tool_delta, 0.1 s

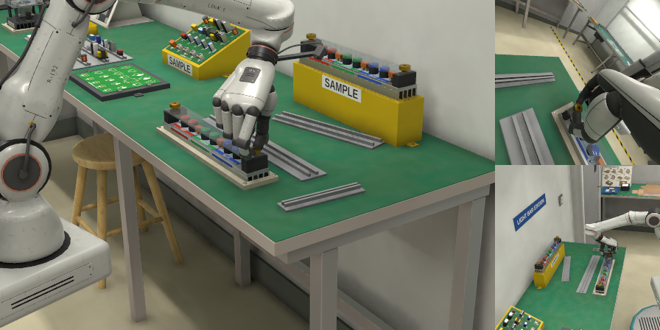R -6 631 1514, -6 100 -3, -41 -5 -91, 7, tips 23 46 153, 26 85 156, 9 64 89, -14 61 79, -31 59 72. Base. Camera 688, -1 39 92, 100 3 0

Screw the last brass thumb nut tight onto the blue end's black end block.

R500499500500497523493t504509496i501492496m500499501r500501500l501500500 B500500500
